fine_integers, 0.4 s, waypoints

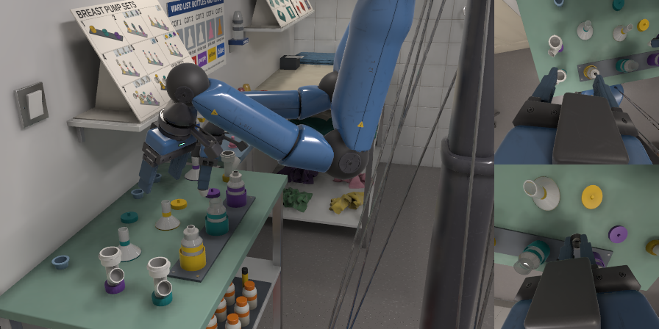R 543 -21 911, 20 8 -98, 38 -92 0, 17. L 488 317 1080, 40 -14 -91, -35 -94 0, 70. Base. Camera 44 1126 1485, 28 -88 -39, -95 -30 -2
54277,-2069,91057,-30233,-5975,-3244,1680,48807,31716,108041,29514,-5280,6555,7044,0,0,0

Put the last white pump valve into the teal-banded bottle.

49228,4230,96007,-30231,-5980,-3207,1179,48786,31772,108066,29512,-5277,6560,7044,-12,11,1
